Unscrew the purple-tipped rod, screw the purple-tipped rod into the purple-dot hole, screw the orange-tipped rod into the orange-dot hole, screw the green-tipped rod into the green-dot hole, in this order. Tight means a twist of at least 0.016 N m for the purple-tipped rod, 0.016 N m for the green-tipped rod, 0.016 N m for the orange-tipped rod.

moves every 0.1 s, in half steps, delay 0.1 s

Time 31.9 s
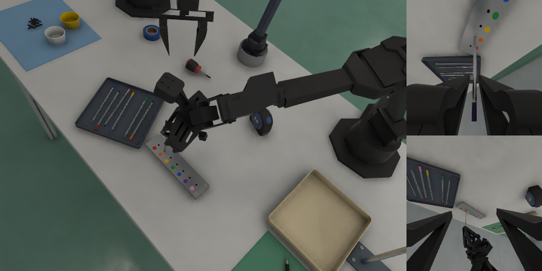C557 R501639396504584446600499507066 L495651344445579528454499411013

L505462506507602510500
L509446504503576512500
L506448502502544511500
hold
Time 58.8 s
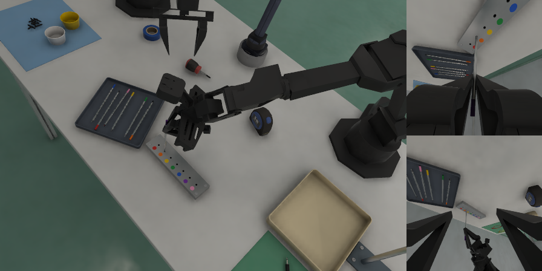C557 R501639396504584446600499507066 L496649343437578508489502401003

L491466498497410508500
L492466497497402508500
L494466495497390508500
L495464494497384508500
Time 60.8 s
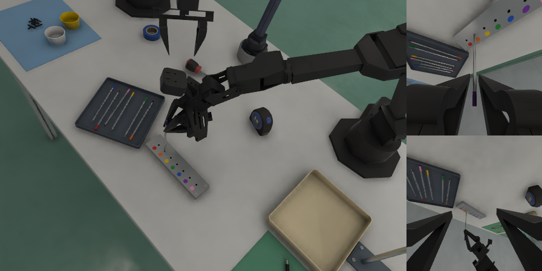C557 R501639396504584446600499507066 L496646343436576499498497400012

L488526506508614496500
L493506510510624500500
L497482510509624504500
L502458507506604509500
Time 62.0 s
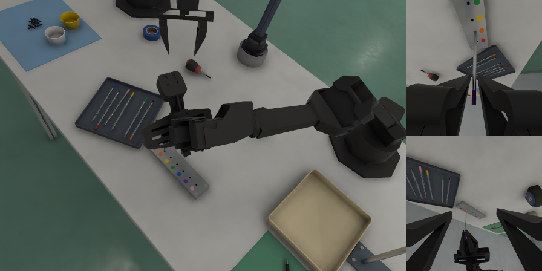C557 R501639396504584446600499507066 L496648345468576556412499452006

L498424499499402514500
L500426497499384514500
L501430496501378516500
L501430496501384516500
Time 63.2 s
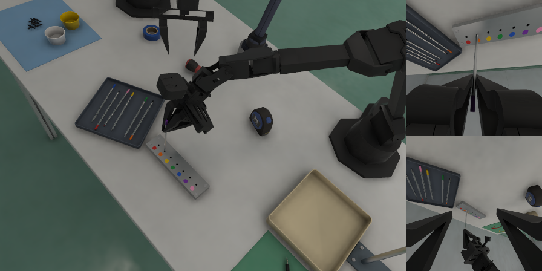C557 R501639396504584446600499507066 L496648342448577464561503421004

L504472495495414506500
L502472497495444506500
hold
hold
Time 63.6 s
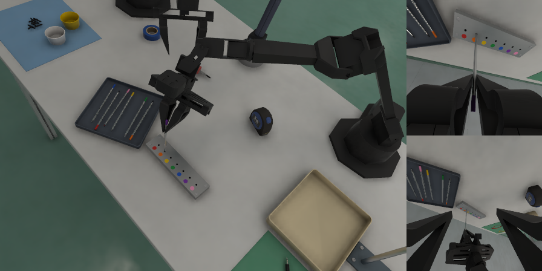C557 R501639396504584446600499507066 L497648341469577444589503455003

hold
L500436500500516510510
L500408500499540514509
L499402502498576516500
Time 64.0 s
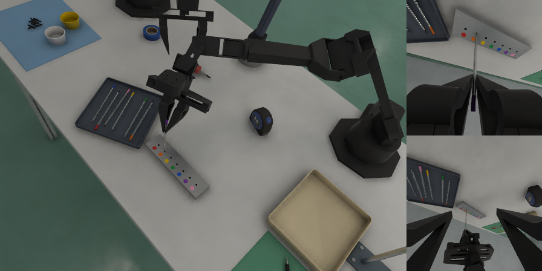C557 R501639396504584446600499507066 L497649341470577443589501454011

L496404502497604518500
L499430504496616515500
L502454504496614512500
L502464501496602512500
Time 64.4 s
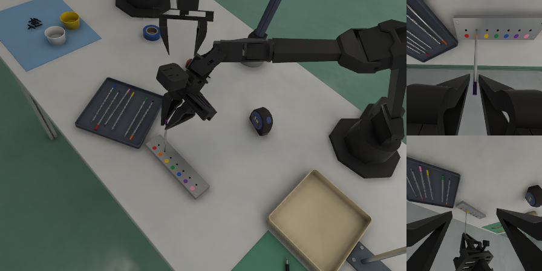C557 R501639396504584446600499507066 L496644343447576463558501419012

L498468499497592510500
L494486498500588507500
L490506500503590502500
L488518503506600499500
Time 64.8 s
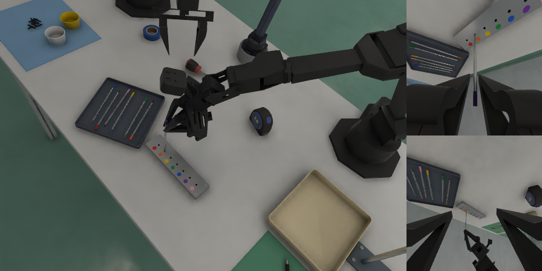C557 R501639396504584446600499507066 L496646343436577499498497400012

L488524506508614496500
L492506507510624500500
L498484509509624504500
L506462505506604509500
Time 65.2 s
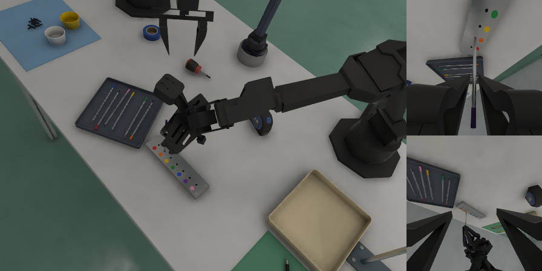C557 R501639396504584446600499507066 L495652344451578538439500421012

L513446502502576511500
L510448500502544511500
L506458499501522508500
hold
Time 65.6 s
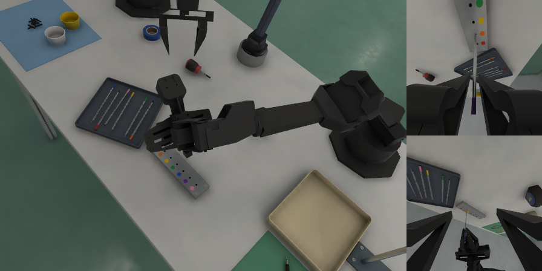C557 R501639396504584446600499507066 L497647345467576556413498451012

hold
L496458502498488509487
L496438502497468510500
L494430501498434513500
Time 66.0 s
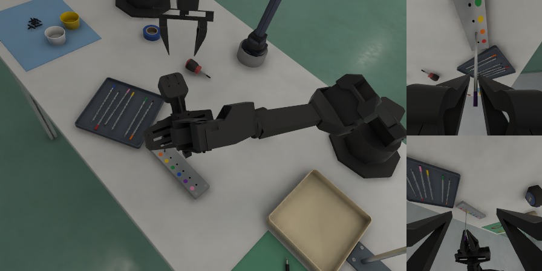C557 R501639396504584446600499507066 L497649345468576556413500451007

L494420501498404513500
L494422498499384514500
L495424496501376516500
L496424495501380518500
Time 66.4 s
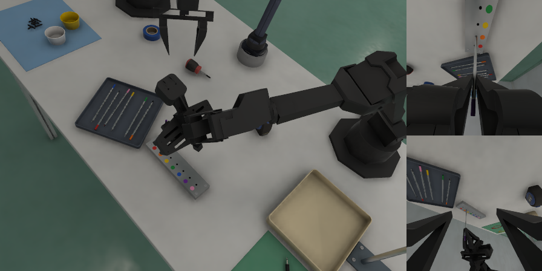C557 R501639396504584446600499507066 L496649344449578538441501419003

L497428498500390517500
L494446501499402514500
L492464501499410512500
L492468501498408509500
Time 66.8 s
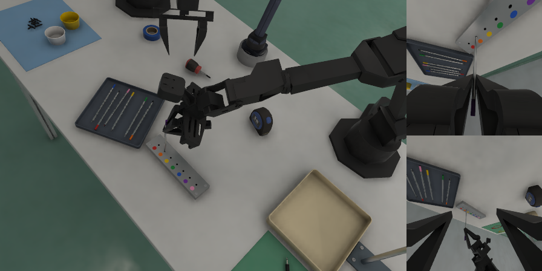C557 R501639396504584446600499507066 L496649343437578496508502400003

L492468497497402508500
L494468495495392506500
L495466494495384506500
L496466495494394508500
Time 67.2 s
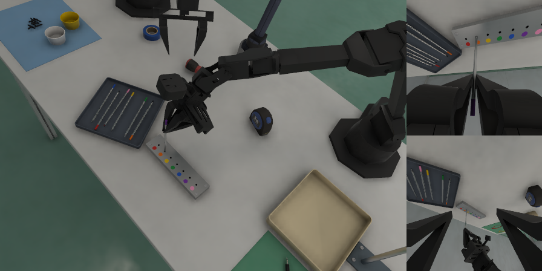C557 R501639396504584446600499507066 L496649342446578468554503416004

L498466496494412508500
L497466498494444508500
hold
L496466499
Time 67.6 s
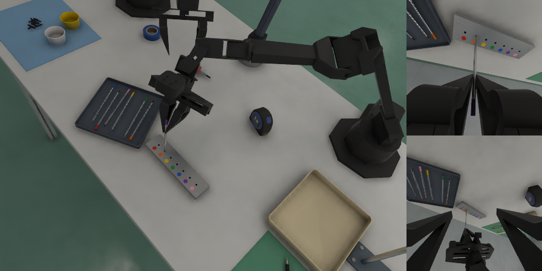C557 R501639396504584446600499507066 L497649342469577444589502454004

hold
L496460499497502508510
L496430499498518513509
L496400499500540517500
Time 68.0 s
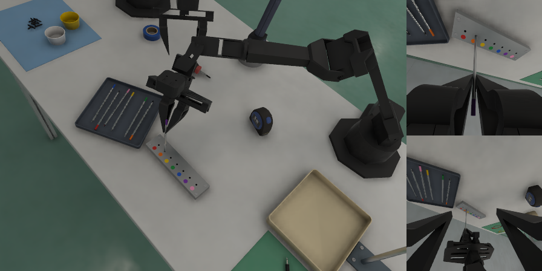C557 R501639396504584446600499507066 L497649342472577442590501457011

L494392501498576519500
L494400501498604519500
L498430503496616515500
L502456504494614511500
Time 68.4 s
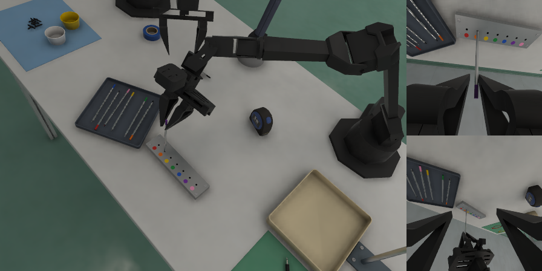C557 R501639396504584446600499507066 L496644342453576455571502430013

L503464502494602511500
L501468498497592510500
L496486499502586507500
L490506500503588502500
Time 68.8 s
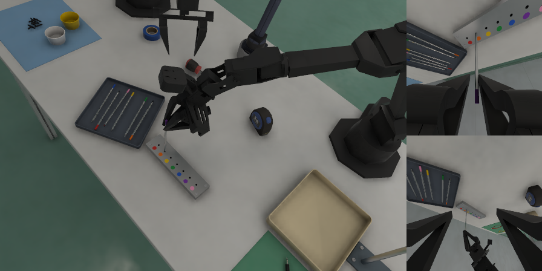C557 R501639396504584446600499507066 L496646344437577492510498401013

L489516504506600499500
L490526507507614498500
L494508508510624500500
L500484507509624504500
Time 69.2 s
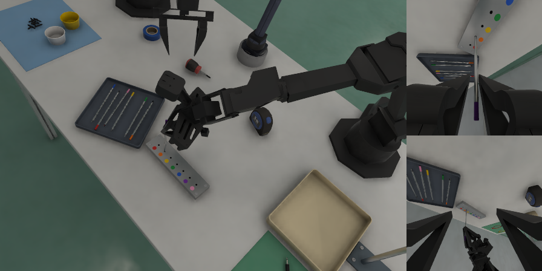C557 R501639396504584446600499507066 L495651344442579522462498408013

L505458504506604509500
L507442500502576511500
L506444499502546511500
hold
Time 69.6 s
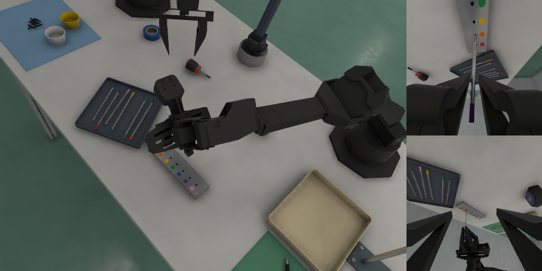C557 R501639396504584446600499507066 L496649345464577553417499445013

hold
hold
L497456500498486509487
L496438502497468510500
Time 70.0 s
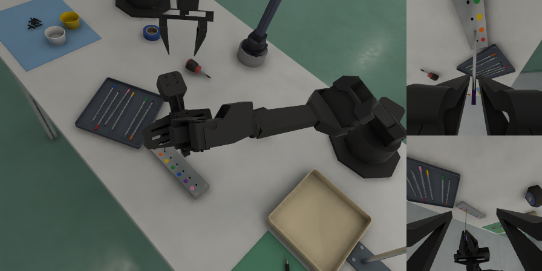C557 R501639396504584446600499507066 L496646345468576557412498453013

L494428501497434510500
L494418498498404513500
L495420494498382516500
L498422493498374519500
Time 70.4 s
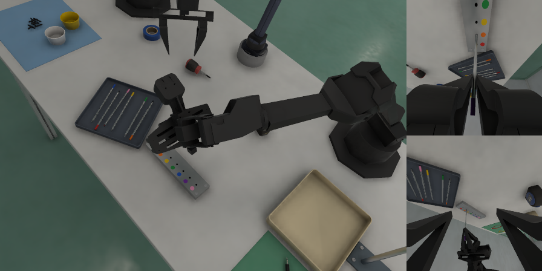C557 R501639396504584446600499507066 L496649345457577546428502430003

L500424493498382519500
L501426496498392519500
L498444496499404514500
L496462499497412510500
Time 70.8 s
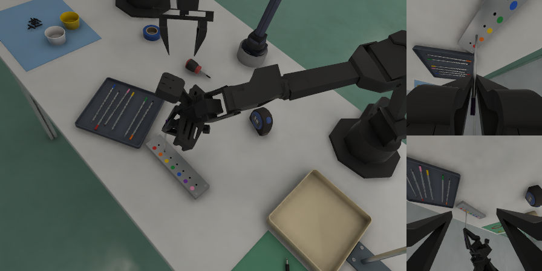C557 R501639396504584446600499507066 L495648343437577504496502400003

L496468499497410508500
L497470500495404506500
L497470498495392504500
L498468496494384505500
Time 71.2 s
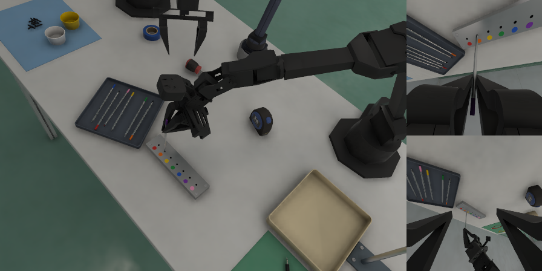C557 R501639396504584446600499507066 L495648342443577473547504412003

L501468498494394505500
L502468501492414507500
L500468503495446506500
hold
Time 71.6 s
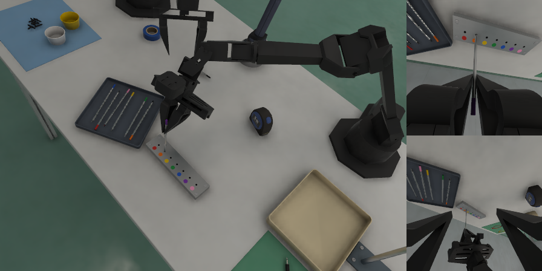C557 R501639396504584446600499507066 L496648341467577445587502451003

L498468506498488506500
hold
hold
L498430503499518512510
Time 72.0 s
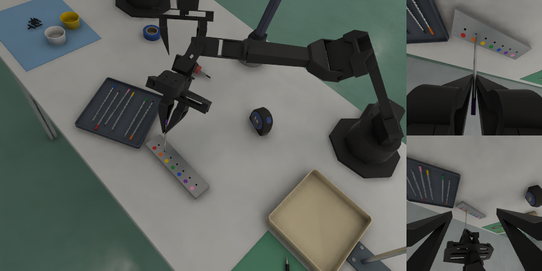C557 R501639396504584446600499507066 L496648341472576442591502458003

L499400502500542517509
L498394503500578517500
L498400503500606517500
L499432502496616515500
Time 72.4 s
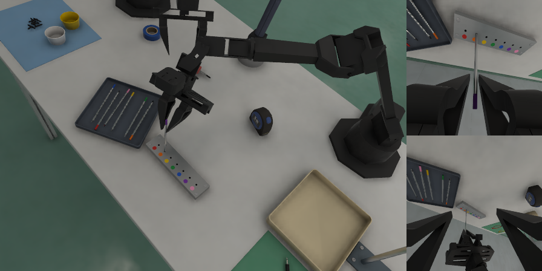C557 R501639396504584446600499507066 L496644342458576451577502436012

L500458503494614511500
L500466500496602512500
L498470499497592510500
L494488495501588506500
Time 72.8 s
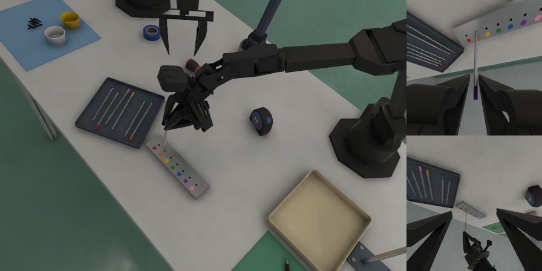C557 R501639396504584446600499507066 L496646343438577484523499403012

L489508494503590502500
L487518500506602499500
L488528506510614497500
L493506510510624500500
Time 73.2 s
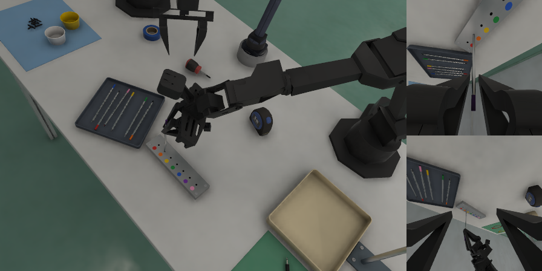C557 R501639396504584446600499507066 L495650343440578517469497405012

L497484510509624504500
L502458507506602509500
L508444503503576512500
L507444498502544511500
